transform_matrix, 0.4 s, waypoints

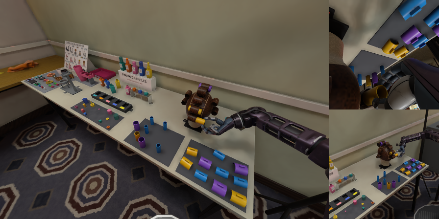R 506 -195 915, 48 88 1, -56 31 -77, 21, tips 12 21 104, 20 54 105, 5 55 106, -9 35 47, -18 35 43. Base. Head 0 42. Camera 134 -4 1337, 74 0 -67, -1 -100 0
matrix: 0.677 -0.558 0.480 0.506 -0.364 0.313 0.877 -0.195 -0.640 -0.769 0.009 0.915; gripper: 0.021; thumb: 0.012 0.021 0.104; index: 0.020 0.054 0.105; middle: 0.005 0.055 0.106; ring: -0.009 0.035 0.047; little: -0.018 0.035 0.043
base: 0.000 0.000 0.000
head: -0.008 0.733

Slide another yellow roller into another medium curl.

matrix: 0.677 -0.557 0.481 0.522 -0.365 0.314 0.877 -0.169 -0.640 -0.769 0.009 0.915; gripper: 0.006; thumb: 0.013 0.032 0.102; index: 0.019 0.049 0.104; middle: 0.005 0.049 0.104
